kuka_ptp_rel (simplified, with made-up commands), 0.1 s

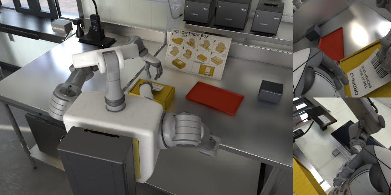R joints 35 23 -70 113 -52 -72 65, 582 38 112, 86 2 -51, 47 35 81, 0, tips 17 43 134, 25 57 135, 6 58 135, -11 54 131. L joints 69 35 -47 85 94 -77 -31, 687 32 131, -3 0 -100, -2 100 1, 21, tips 16 -32 134, 25 -69 135, 6 -70 136, -11 -70 131. Torso joints 734. Base. Camera -537 -280 973, 75 22 -62, 27 -96 -1

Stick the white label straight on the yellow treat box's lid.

R: PTP_REL {A1 -0.18, A2 0.04, A3 -0.13, A4 -0.38, A5 -0.34, A6 0.23, A7 0.44}
L: PTP_REL {A1 -0.50, A2 -0.51, A3 -1.37, A4 0.84, A5 -0.85, A6 1.57, A7 0.89}
L: GRIP(20.8)
